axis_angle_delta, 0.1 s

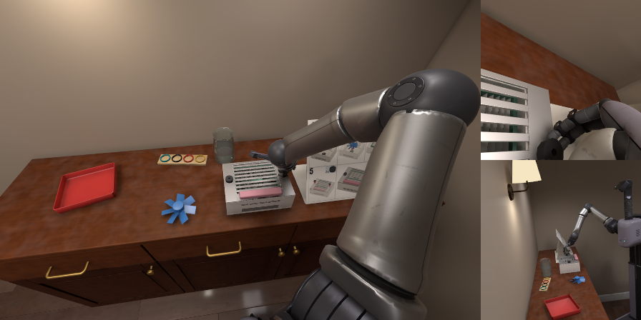R 412 -423 956, 0 0 -100, 35 -94 0, 19, tips 13 23 104, 19 54 105, 5 54 105, -8 34 48. Base. Head -33 46. Camera 117 -46 1486, 58 -38 -72, -55 -83 0

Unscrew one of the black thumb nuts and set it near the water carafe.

position: 0.0 0.0 0.1; rotation: 0.00 0.00 1.00 33.7; gripper: 0.4; thumb: 0.0 1.7 -0.5; index: -0.1 -0.9 -0.3; middle: 0.0 -0.8 -0.3; ring: 0.0 0.1 -0.1
